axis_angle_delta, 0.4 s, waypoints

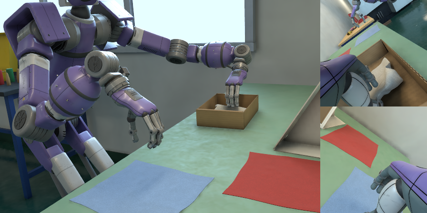R 536 -290 913, 1 0 -100, 100 -4 1, 50, tips 15 14 124, 21 79 125, 4 80 125, -13 80 122. L 541 318 845, 2 -16 -99, -8 98 -17, 27, tips 15 -26 124, 21 -68 125, 4 -68 125, -13 -68 122. Base. Camera 1026 -975 1228, -52 81 -27, 85 52 -8

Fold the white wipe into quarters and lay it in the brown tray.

right gripper: 5.0; thumb: 0.0 0.0 0.0; index: 0.0 0.0 0.0; middle: 0.0 0.0 0.0; ring: 0.0 0.0 0.0
left position: 0.0 -0.9 8.6; rotation: 0.99 0.10 0.01 9.2; gripper: 2.7; thumb: 0.0 0.0 0.0; index: 0.0 -0.1 0.0; middle: 0.0 0.0 0.0; ring: 0.0 0.0 0.0
base: 0.0 0.0 0.0
